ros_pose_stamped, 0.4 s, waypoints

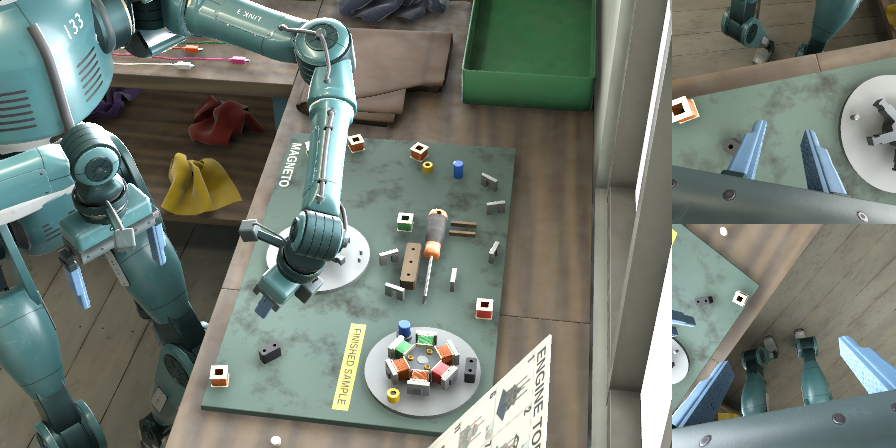R 408 -84 256, 0 0 -100, 0 -100 0, 110. L 441 131 81, -46 -11 -88, -24 97 0, 38. Base. Camera 1441 -524 1301, -58 46 -67, 65 76 -5
right_pose: {position: {x: 0.4082, y: -0.0841, z: 0.2562}, orientation: {x: 1.000, y: 0.000, z: 0.000, w: 0.000}}
right_gripper: {position: 0.1100}
left_pose: {position: {x: 0.4409, y: 0.1308, z: 0.0805}, orientation: {x: 0.116, y: -0.963, z: 0.027, w: 0.243}}
left_gripper: {position: 0.0375}
base: {forward: 0.0000, left: 0.0000, turn_left: 0.000}

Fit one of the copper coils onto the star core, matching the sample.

right_pose: {position: {x: 0.4081, y: -0.0840, z: 0.2563}, orientation: {x: 1.000, y: 0.000, z: 0.000, w: 0.000}}
left_pose: {position: {x: 0.4840, y: 0.0520, z: 0.0693}, orientation: {x: 0.341, y: -0.870, z: 0.126, w: 0.332}}
base: {forward: 0.0000, left: -0.0001, turn_left: 0.000}
